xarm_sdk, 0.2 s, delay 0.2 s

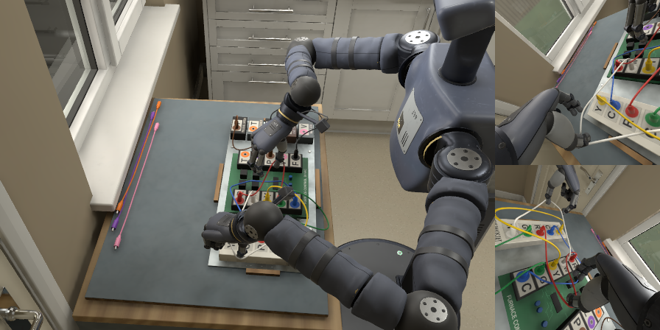R 450 37 106, 0 0 -100, 83 56 0, 34, tips 15 22 125, 23 73 126, 7 71 125, -10 41 66, -22 39 59. L 529 291 106, 0 0 -100, -82 57 0, 42, tips 16 -14 125, 24 -70 126, 6 -71 126, -10 -40 66, -21 -39 60. Base. Camera 444 889 977, 5 -70 -71, -100 -8 1
right.set_servo_cartesian([449.7, 36.7, 106.5, 179.8, 0.0, 124.4])
right.set_gripper_position(305)
right.move_thumb(15.1, 22.4, 124.9)
right.move_index(23.4, 73.3, 125.8)
right.move_middle(6.6, 70.5, 125.5)
right.move_ring(-9.9, 40.6, 65.9)
right.move_little(-21.5, 39.4, 59.3)
left.set_servo_cartesian([529.0, 291.3, 106.2, -179.8, -0.2, -124.9])
left.set_gripper_position(372)
left.move_thumb(15.9, -13.7, 124.8)
left.move_index(23.7, -70.3, 125.7)
left.move_middle(6.1, -71.2, 125.6)
left.move_ring(-9.9, -40.3, 65.8)
left.move_little(-21.5, -38.9, 59.7)
base.move(0.0, 0.0, 0.0)

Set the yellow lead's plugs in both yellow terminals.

right.set_servo_cartesian([449.9, 36.9, 106.4, 179.9, 0.1, 124.3])
right.set_gripper_position(185)
right.move_thumb(15.0, 28.9, 124.4)
right.move_index(23.4, 65.7, 125.3)
right.move_middle(6.6, 64.8, 125.0)
right.move_ring(-10.0, 40.7, 65.3)
right.move_little(-20.8, 39.4, 58.9)
left.set_servo_cartesian([529.1, 291.3, 106.1, -179.8, -0.2, -125.0])
left.set_gripper_position(228)
left.move_thumb(14.9, -24.1, 124.8)
left.move_index(23.6, -62.3, 125.2)
left.move_middle(6.1, -63.1, 125.1)
left.move_ring(-10.0, -40.5, 65.8)
left.move_little(-21.1, -39.0, 59.6)
base.move(0.1, 0.0, 0.0)
